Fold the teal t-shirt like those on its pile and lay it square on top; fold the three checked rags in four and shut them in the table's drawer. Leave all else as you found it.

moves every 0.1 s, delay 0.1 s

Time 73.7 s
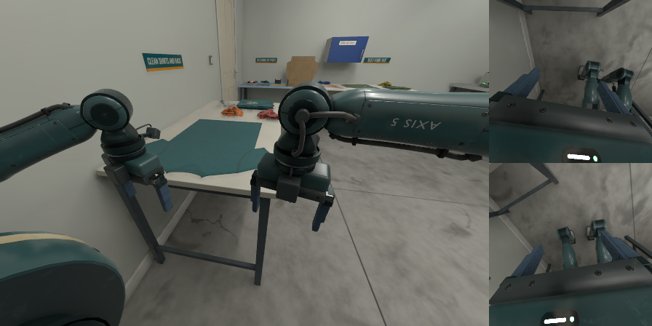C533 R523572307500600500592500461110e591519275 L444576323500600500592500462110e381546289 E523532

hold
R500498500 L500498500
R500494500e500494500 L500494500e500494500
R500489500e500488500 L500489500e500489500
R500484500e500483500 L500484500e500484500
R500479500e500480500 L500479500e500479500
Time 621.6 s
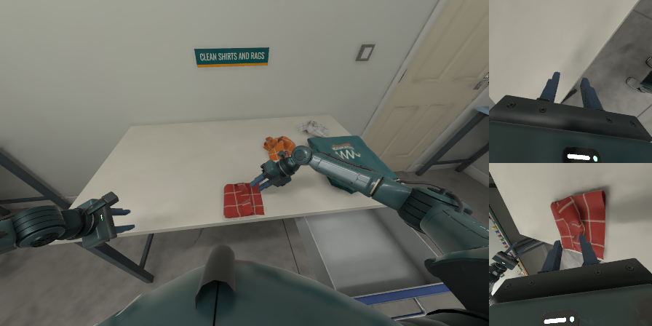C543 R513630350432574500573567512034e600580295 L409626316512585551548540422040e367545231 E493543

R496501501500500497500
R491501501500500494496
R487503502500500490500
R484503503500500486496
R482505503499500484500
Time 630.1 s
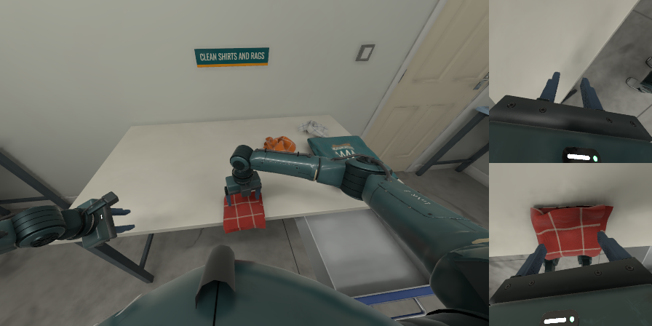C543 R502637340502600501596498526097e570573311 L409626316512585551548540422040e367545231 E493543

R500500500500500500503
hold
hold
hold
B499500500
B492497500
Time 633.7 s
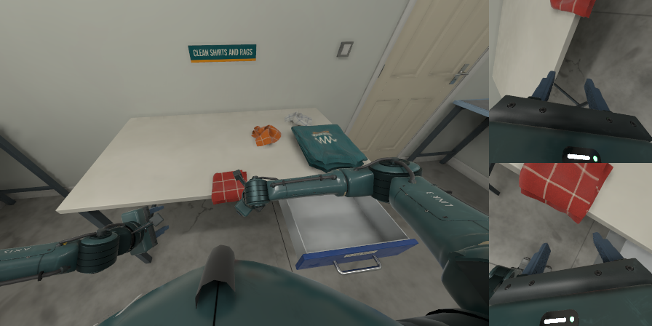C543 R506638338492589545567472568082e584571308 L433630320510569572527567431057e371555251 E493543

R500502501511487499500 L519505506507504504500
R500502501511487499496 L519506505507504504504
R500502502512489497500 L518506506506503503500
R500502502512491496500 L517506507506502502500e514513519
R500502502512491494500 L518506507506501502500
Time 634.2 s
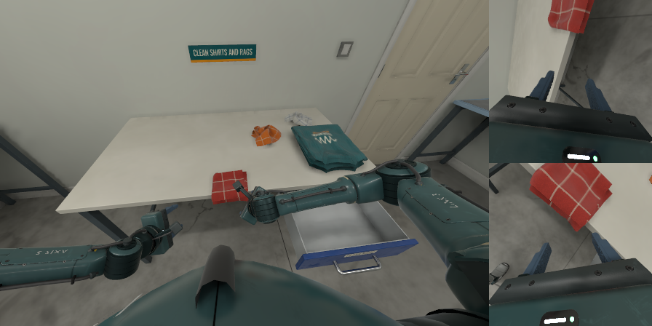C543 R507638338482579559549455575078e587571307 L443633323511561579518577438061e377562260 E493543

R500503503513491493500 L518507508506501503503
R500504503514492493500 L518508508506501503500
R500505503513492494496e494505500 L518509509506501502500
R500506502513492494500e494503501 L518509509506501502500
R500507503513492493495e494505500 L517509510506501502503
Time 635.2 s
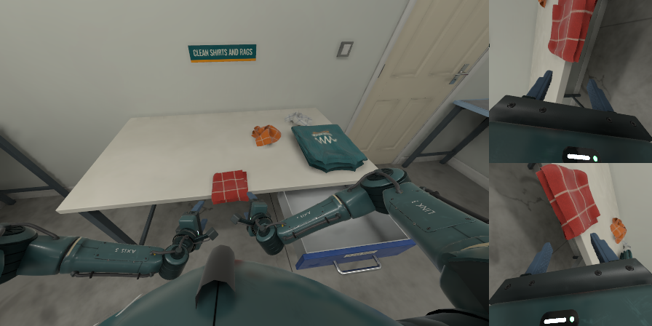C543 R506644342475548584510415551073e583577306 L463643334510542590508590458067e395580275 E493543

R499508503511493495500 L514510511505501502503e519510509
R499506503509495496500 L512508509504501502500
R500504503507496497500 L509506506503501501500
L505503502
R500501500501499499500
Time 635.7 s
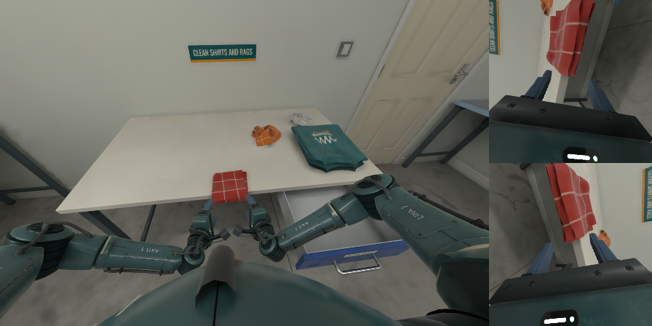C543 R506648343469534589497406535070e580581305 L470648339510534594504594466070e404586278 E493543

L500500500
hold
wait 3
R500500501 L499500501
hold
hold
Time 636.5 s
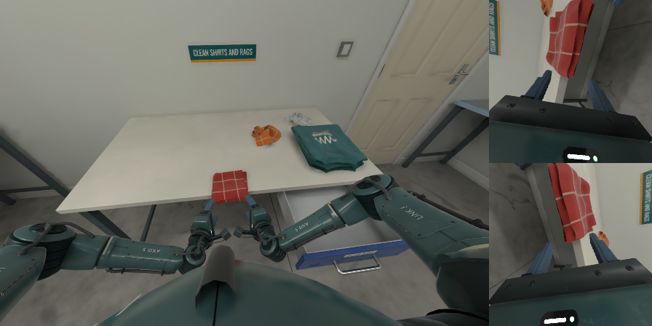C543 R506648343468533589496406534070e580581305 L471648339510534594504594466070e405586278 E493543

hold
R499501503 L500502503500500500503
R497504506500500500505 L501505507500500500505
R496506510 L501506510
R495506513 L501506513
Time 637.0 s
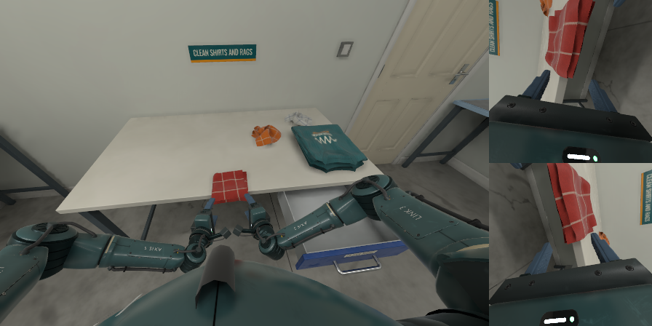C543 R505649345468533589496406534075e579581305 L471649341510534594504594466075e405586279 E493543

R494504515 L501504516
R494502516 L501502517
R494500517 L501500518
R494499518 L501500518e507496508
R495500517 L501499518
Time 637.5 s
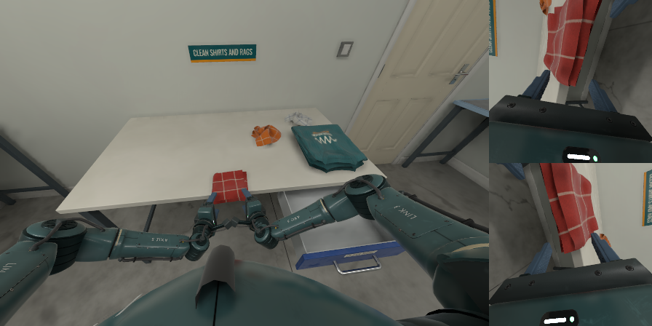C543 R502650354468533589496406534075e576582305 L471650350510534594504594466075e408586281 E493543

R496500516 L501500516
R497500513 L500500513
R498499510 L500500510
R499499505
L500500502
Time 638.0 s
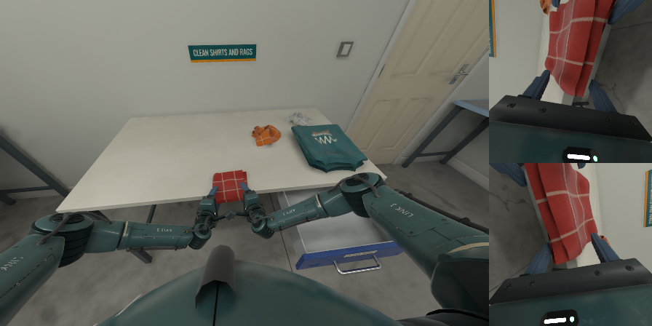C543 R501650361468533589496406534075e573581306 L471650357510534594504594466075e411585283 E493543

hold
hold
R500500499500500500488 L500499499500500500489
R500499498500500500476 L500498498500500500476
R500498498 L500497497
R501498498500500500474 L500497497500500500472
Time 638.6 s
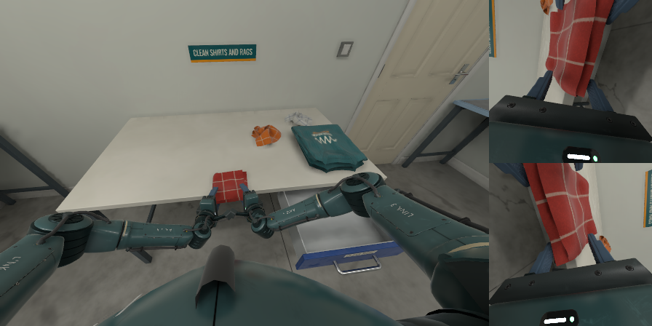C543 R500650360468533589496406534059e573581307 L471650357510534594504594466062e411585283 E493543

R501497498 L501497498
R501497498500500500480 L500497498500500500478
R500497498 L500497498
R500498498500500500486 L500498498500500501490
R500498498 L500498498500500500490
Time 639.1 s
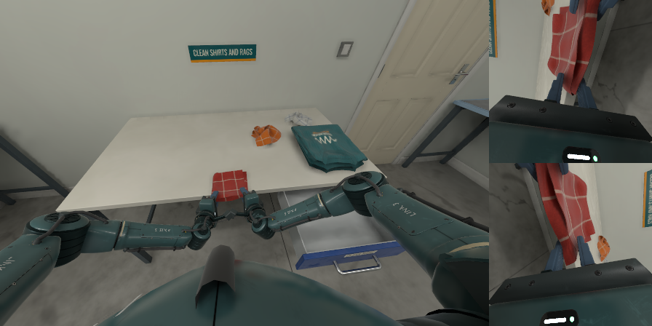C543 R501648359468533589496406534022e574580307 L472648355510534594504594466022e410584283 E493543

R501498498500500500491 L500498497500500500490
R501498498500500500492 L500498498500500500492
R500498498 L500498498500500500493
L500499499500500500494
hold
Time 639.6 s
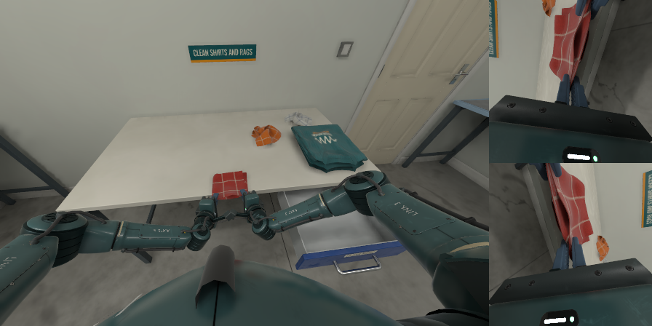C543 R501647358468533589496406534007e575580307 L472647354510534594504594466005e409584283 E493543

hold
R501495500497500500500 L500495500498500500500
R501489501494500499500e505485507 L500489501495500499490
R500481502492500499500e507477510 L499481503492500499500e490479508
R500477503490500498500 L498477503489500499500
R500473504488500498500 L498473503487500499500
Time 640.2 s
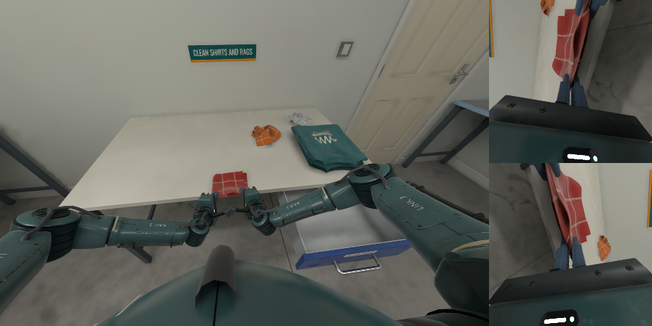C543 R501643358468540586495409540007e577574309 L472643355511540591505591460005e407579285 E493543

R500472504486500498500 L499472503486499499500
R500471504485500498500 L499471504485499499500
R501471504485500498500e504460508 L499472504485500499500e494463509
R500470502486500498500 L499471502485500498500e495462508
R500469500486500498500 L499470500485500498500e495462506
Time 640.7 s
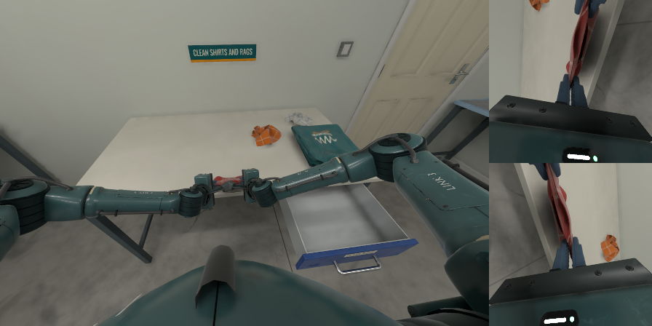C543 R501629360470559575493420560007e581556313 L472629356511559580507580440005e402563289 E493543

R501468499486501498500 L499469499486500499500
R501467499486501498500 L499468499486500499500
R501471497486500498500 L499471497486500499500
R501475495487500498500 L499475495487500499500
R503480487489500498500 L500480487489499499500
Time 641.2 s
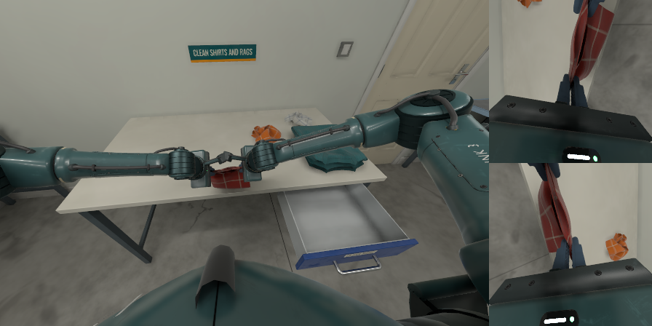C543 R501611360472578556491440579007e582537314 L472611356514578561509560421005e400545291 E493543

R504484480492500498500 L501485479491499499500
R504489478494500499500e505487496 L502490477493500500500
R503493481495500499500 L501494481495500500500
R503498490 L500498489
R502500497
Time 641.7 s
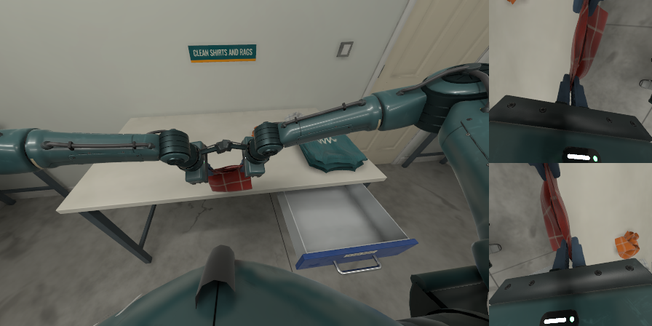C543 R502604351473586544489452587007e584528312 L473603347516586549510548413005e398538290 E493543

hold
hold
hold
hold
hold
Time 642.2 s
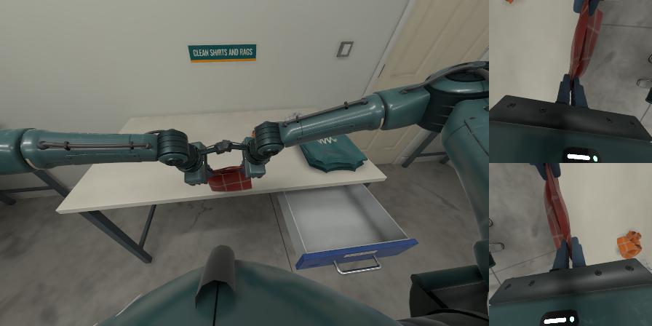C543 R502603350473586543489453588007e585528312 L473603346516586548510547412005e398538289 E493543

hold
B500499500
B500496500
B500492500
B499489500
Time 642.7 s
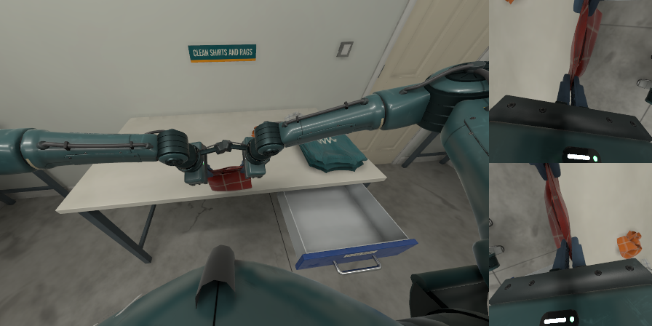C543 R502603350473586543489453588007e585528312 L473603346516586548510547412005e398538289 E493543

B498487500
B498484500
B498481500
B498478500
B497475500
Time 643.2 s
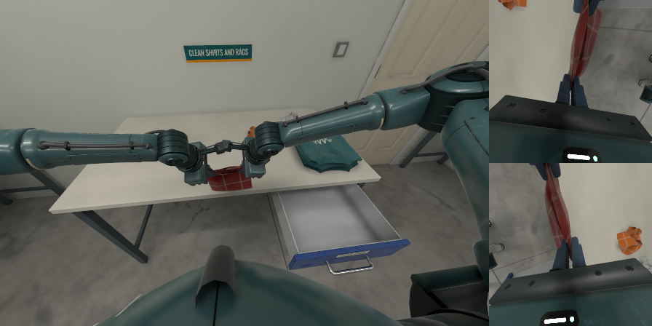C543 R502603350473586543489453588007e586528312 L473603346516586548510547413005e399538290 E493543

B497473500
B497471500
B497469500
B496467500
B496465500
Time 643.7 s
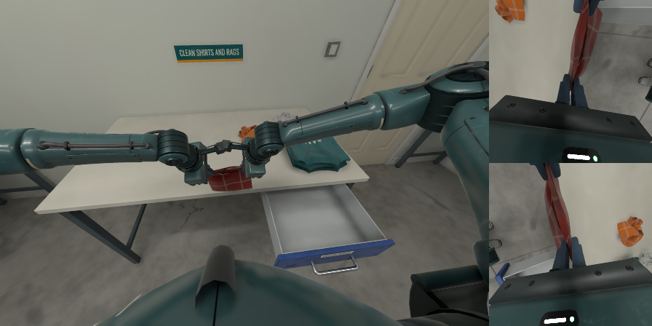C543 R502603350473586543489453588007e585528312 L473603346516586548510547412005e398538289 E493543

B496464500
B496463500
B495462500
B495461500
B496460500
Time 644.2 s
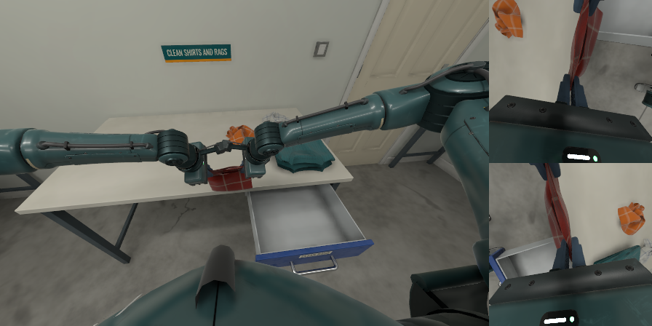C543 R502603349473586543489453588007e585528312 L473603346516586548510547412005e398538289 E493543

B496459500
B495459501
B495460501
B496460500
B496461500
